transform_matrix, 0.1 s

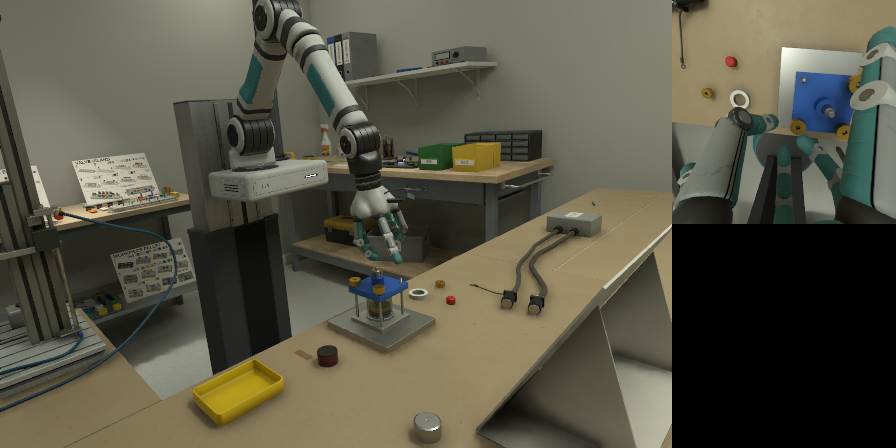R 584 -60 155, 10 8 -99, -81 -57 -13, 33, tips 0 -24 146, 113 -36 129, 14 20 147, -14 20 147, -113 -37 129. Camera 1165 -801 465, -68 70 -25, 73 68 -8
matrix: 0.579 -0.809 0.099 0.584 -0.815 -0.573 0.083 -0.060 -0.011 -0.129 -0.992 0.155; gripper: 0.033; thumb: 0.000 -0.024 0.146; index: 0.113 -0.036 0.129; middle: 0.014 0.020 0.147; ring: -0.014 0.020 0.147; little: -0.113 -0.037 0.129

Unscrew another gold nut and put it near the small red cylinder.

matrix: 0.166 -0.980 0.114 0.578 -0.983 -0.156 0.095 -0.102 -0.076 -0.128 -0.989 0.166; ring: -0.014 0.020 0.146
